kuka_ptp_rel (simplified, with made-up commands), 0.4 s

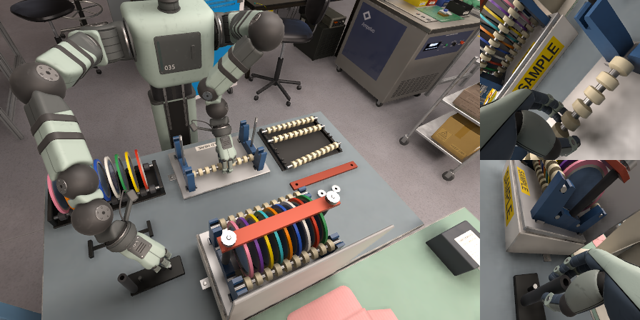R joints 107 30 38 61 12 -32 -68, 658 -224 91, -4 8 -100, 77 63 2, 15, tips 12 22 105, 20 50 105, 5 49 106, -8 33 55. L joints 117 -3 47 126 60 32 35, 412 46 34, 0 0 -100, -100 -1 0, 30, tips 12 -18 104, 20 -61 105, 5 -61 105, -8 -35 50. Torso joints 768. Base. Camera 900 -179 734, -54 32 -77, 41 91 9

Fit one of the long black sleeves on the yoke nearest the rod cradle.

R: PTP_REL {A1 2.40, A2 0.34, A3 -0.37, A4 1.47, A5 0.96, A6 -0.44, A7 0.46}
R: GRIP(0.0)
R: SET_thumb({thumb_x 0.6, thumb_y 8.1, thumb_z -2.1})
R: SET_index({index_x -0.8, index_y -3.5, index_z -1.2})
R: SET_middle({middle_x 0.1, middle_y -0.1, middle_z -1.7})
R: SET_ring({ring_x 0.0, ring_y 0.5, ring_z -1.9})
L: PTP_REL {A1 2.37, A2 1.70, A3 0.80, A4 1.66, A5 -0.14, A6 -1.35, A7 -0.66}
L: GRIP(31.7)
L: SET_ring({ring_x 0.0, ring_y 0.9, ring_z 2.6})
